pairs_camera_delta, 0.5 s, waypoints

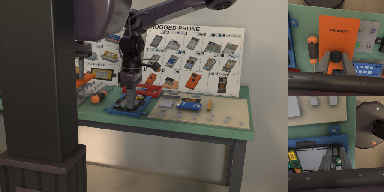R -45 28 1185, -3 95 31, -25 30 -92, 19. L -254 -80 1270, -2 95 32, -97 -10 22, 28. Base. Camera 1283, 2 -95 -31

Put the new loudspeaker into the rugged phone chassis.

R: position x=+0 y=+1 z=+0 grip=+15 | L: position x=+0 y=+0 z=+0 grip=-28 | base forward=+0 left=+0 turn_left=+0.0
